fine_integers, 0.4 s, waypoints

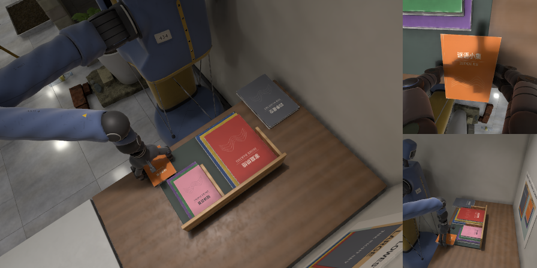R 526 -365 27, 1 7 -100, -1 -100 -7, 104, tips 0 -67 177, 15 60 178, -15 60 178. Base. Camera 959 -301 992, -41 16 -90, 55 83 -10
52560,-36493,2701,-30671,128,-138,10413,0,-6675,17681,1517,5978,17776,-1517,5999,17779,0,0,0

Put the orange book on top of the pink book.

52558,-36456,2691,-30780,131,-160,8621,0,-3632,17503,1517,3606,17682,-1517,3626,17684,44,32,-2
